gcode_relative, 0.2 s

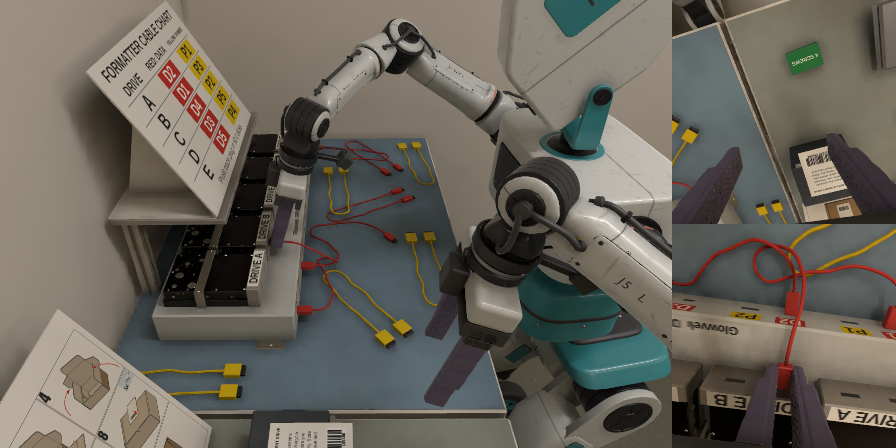R 573 -90 102, 27 -3 -96, 12 99 1, 14. L 377 321 208, 25 -7 -97, 26 97 0, 90. Base. Camera 540 712 722, -8 -80 -60, -99 11 -1

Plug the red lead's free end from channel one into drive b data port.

T1 G91 G1 X-1.5 Y0.1 Z-0.4 A-0.2 B0.0 C0.0 S43.7
M100 (base) 0.3 0.0 0.0
